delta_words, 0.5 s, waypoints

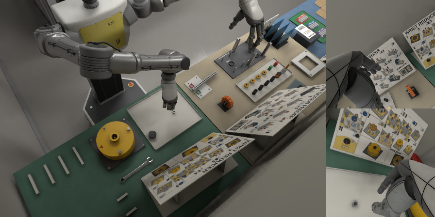R 73 919 504, -1 100 0, 6 0 -100, 11, tips 15 31 134, 16 69 136, 7 47 80, -11 44 71. L 335 620 656, 0 100 0, -60 0 80, 104, tips 9 10 133, 25 -112 135, 7 -113 135, -11 -113 131. Base. Camera 1025, 4 88 46, 100 -4 0

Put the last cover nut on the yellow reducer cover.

R right 19 down 45 away 10 tipright 1 open 1t500500500i500501500m500500500r500500500 L near 1 tipaway 0 B500500500
